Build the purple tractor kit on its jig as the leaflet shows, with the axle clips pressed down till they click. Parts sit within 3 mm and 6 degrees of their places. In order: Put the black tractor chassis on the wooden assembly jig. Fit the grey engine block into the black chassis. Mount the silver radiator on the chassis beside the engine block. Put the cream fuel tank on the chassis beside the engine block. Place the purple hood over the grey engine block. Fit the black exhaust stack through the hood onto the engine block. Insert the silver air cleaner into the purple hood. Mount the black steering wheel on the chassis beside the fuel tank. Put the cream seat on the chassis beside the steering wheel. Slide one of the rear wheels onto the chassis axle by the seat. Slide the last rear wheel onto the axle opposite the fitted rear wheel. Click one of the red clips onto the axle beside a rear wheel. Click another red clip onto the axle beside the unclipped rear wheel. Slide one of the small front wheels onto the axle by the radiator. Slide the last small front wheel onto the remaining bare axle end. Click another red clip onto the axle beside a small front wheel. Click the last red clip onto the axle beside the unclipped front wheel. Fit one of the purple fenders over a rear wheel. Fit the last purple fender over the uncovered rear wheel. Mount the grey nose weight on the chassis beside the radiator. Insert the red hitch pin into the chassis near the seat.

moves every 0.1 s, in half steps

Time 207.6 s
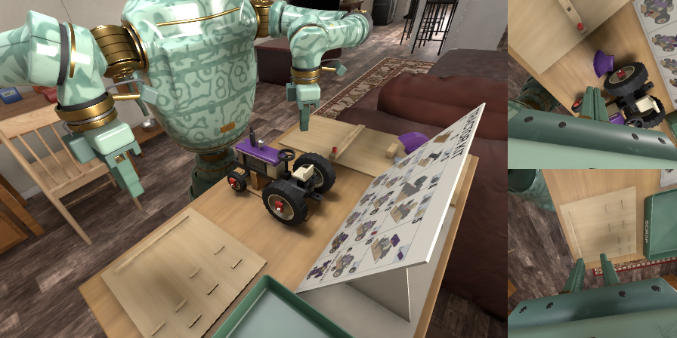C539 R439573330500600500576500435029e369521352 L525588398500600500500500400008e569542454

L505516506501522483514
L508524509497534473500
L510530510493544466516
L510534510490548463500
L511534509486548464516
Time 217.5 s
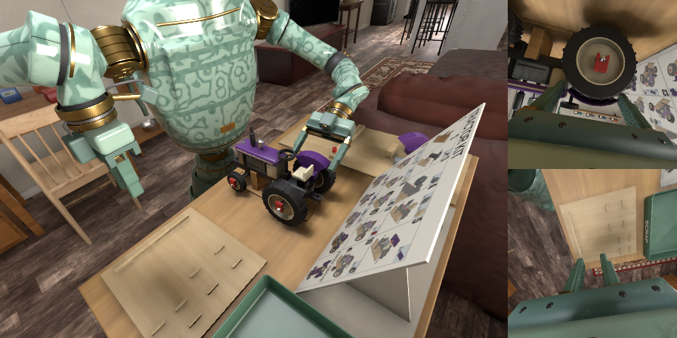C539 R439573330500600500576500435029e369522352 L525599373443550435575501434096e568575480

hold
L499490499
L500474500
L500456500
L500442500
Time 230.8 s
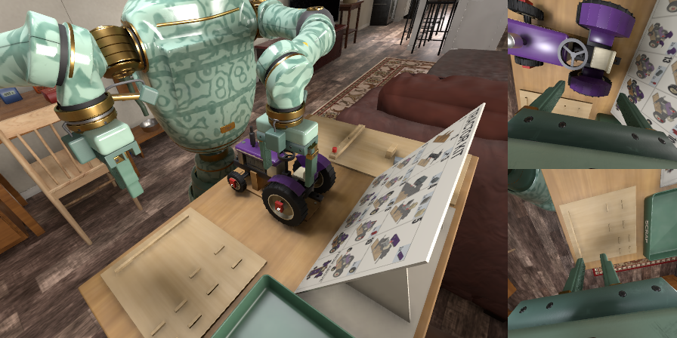C539 R438573330500600500576500435029e369522352 L509588354501600499576499435096e533534422

L561452531500498500500
L582482541501496499500
L590502547503496500500
L593514547501496501500
L593518547500496500500
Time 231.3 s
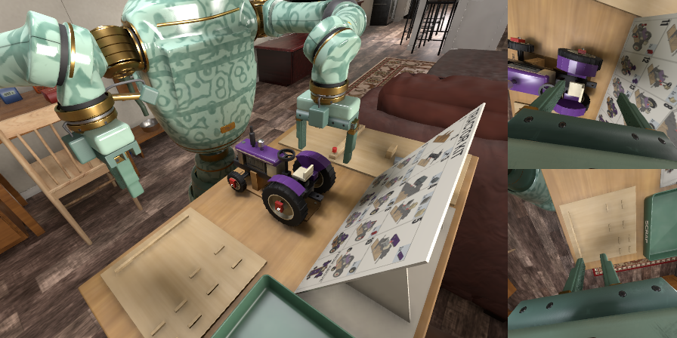C539 R439573330500600500576500435029e369522352 L532586365501600499578499437096e552531433

L592518549500496500497
L592520549501496501500
L590522547501496501493
L590524547501496499500
L587526547501496499489
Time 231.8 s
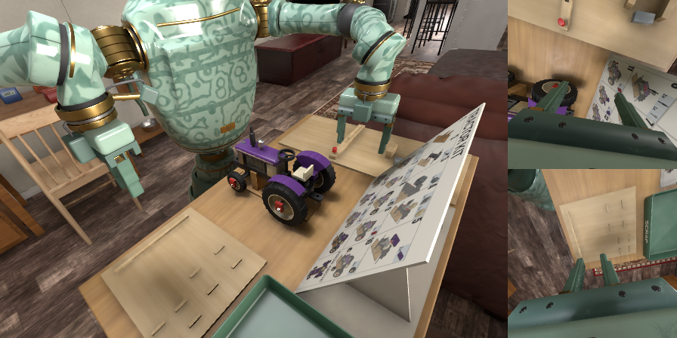C539 R439573330500600500576500435029e369522352 L557592378501600500580499440075e566536448

L587528547500494500500
L587534547500494500485
L586536546500496500500
L582538547500496500481e520516542
L582542547500494500500
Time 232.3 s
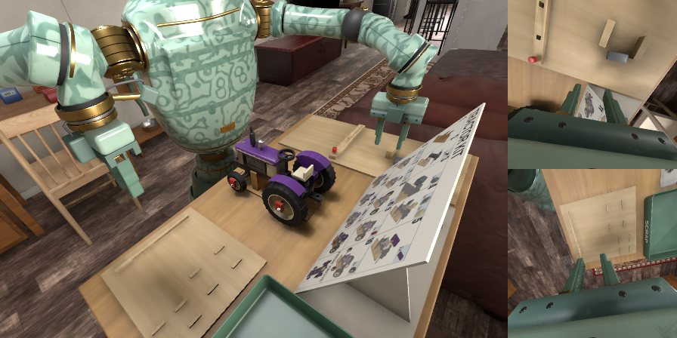C539 R439573330500600500576500435029e369522352 L579601389500600500582500443041e573541461

L580542545500494500481
L576542544499494499500
L571540541499496499492
L555532533500496500500
L536522521
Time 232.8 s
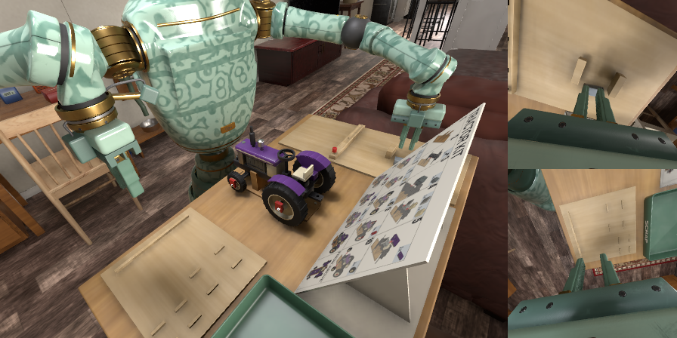C539 R439573330500600500576500435029e369522352 L598612400499600499585500447014e575547468

L518510511
hold
hold
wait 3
L499498499
hold
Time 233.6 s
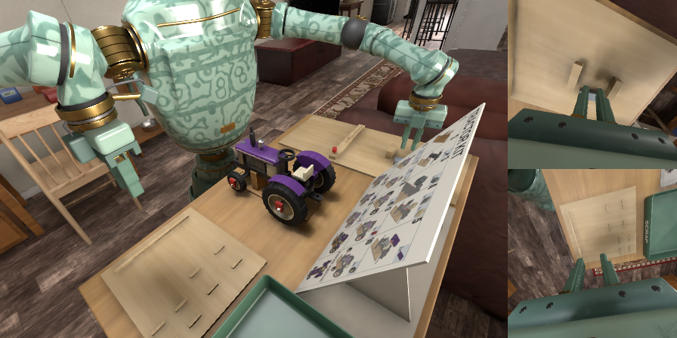C539 R439573330500600500576500435029e369522352 L601613401500600499585500448014e575548468

hold
L499502501
L499520501
L499538501
L499544499
